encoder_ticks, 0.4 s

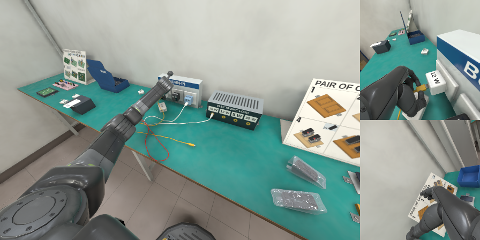R joints 101 62 -52 121 -133 90 -35, 538 -289 432, 86 45 -24, 41 -89 -18, 96, tips 15 -12 123, 21 106 124, 4 106 125, -13 107 122, -28 104 102. L joints 69 38 -43 58 12 -86 107, 674 512 58, 42 7 -90, 8 -100 -4, 4, tips 18 -33 106, 18 -59 109, 7 -45 63, -10 -43 56, -22 -42 51. Torso joints 214. Base. Head 28 37. Camera 129 42 506, 63 38 -68, 47 -88 -6
3194,2756,1454,3429,535,3076,1654,96,15,-12,123,21,106,124,4,106,125,-13,107,122,-28,104,102,2836,2483,1556,2708,2189,1066,3269,4,18,-33,106,18,-59,109,7,-45,63,-10,-43,56,-22,-42,51,214,0,0,2048,2370,2466

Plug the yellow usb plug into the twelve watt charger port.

3194,2755,1453,3428,535,3076,1654,96,15,-12,123,21,106,124,4,106,125,-13,107,122,-28,104,102,2838,2478,1555,2697,2187,1072,3268,0,18,-38,104,20,-51,104,7,-45,63,-10,-43,55,-21,-41,51,214,0,0,2048,2370,2466
